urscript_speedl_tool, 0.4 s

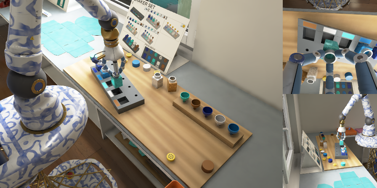R -127 655 820, 1 100 0, -24 0 97, 25, tips 0 -21 145, 18 10 145, -18 10 145. Base. Camera 798, -2 69 72, 100 2 0

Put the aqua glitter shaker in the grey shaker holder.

speedl(in_tool([0.053, 0.106, 0.030, 0.00, 0.01, 0.01]), a=5)
rq_move(236)
set_thumb([0.000, 0.000, 0.000])
set_index([0.000, 0.000, 0.000])
set_middle([0.000, 0.000, 0.000])
set_base([0.000, 0.000, 0.000])
